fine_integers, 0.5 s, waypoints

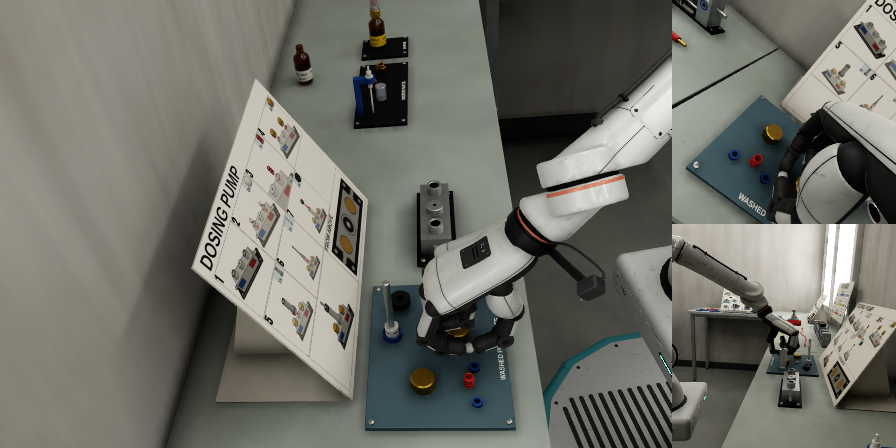R 503 140 26, 1 0 -100, 100 -10 1, 0, tips 25 49 154, 26 78 157, 9 62 95, -14 58 85, -30 57 77. Camera 636 726 793, 1 -76 -65, -99 10 -14
50347,14014,2597,23224,21070,95,0,2468,4889,15425,2650,7812,15694,908,6206,9502,-1400,5767,8454,-2997,5734,7672

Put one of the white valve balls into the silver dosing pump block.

49699,6524,11166,22735,21666,66,53,2545,5340,15249,2702,7367,15430,910,6301,8966,-1476,6005,8001,-3033,5866,7260
